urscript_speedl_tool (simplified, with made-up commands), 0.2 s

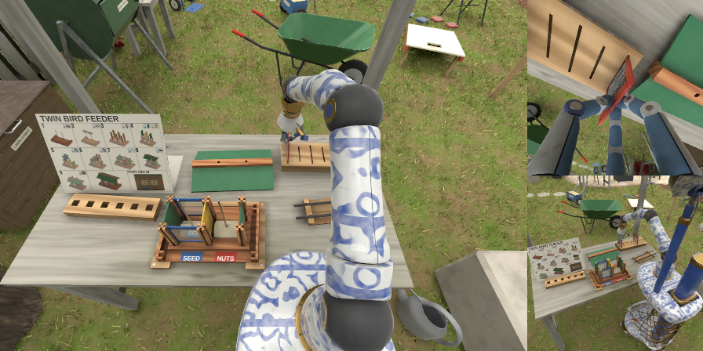R 93 665 662, 1 98 18, -100 0 3, 0, tips 0 -11 146, 6 4 145, -5 4 146. Base. Head 0 54. Camera 1594, 0 81 59, 100 0 0

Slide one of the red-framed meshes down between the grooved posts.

speedl(in_tool([0.000, 0.000, 0.000, 0.00, 0.00, 0.00]), a=5)
rq_move(241)
set_thumb([0.000, 0.000, 0.000])
set_index([0.000, 0.000, 0.000])
set_middle([0.003, -0.002, -0.005])
set_base([0.000, 0.000, 0.00])
set_head([0.00, 0.00])
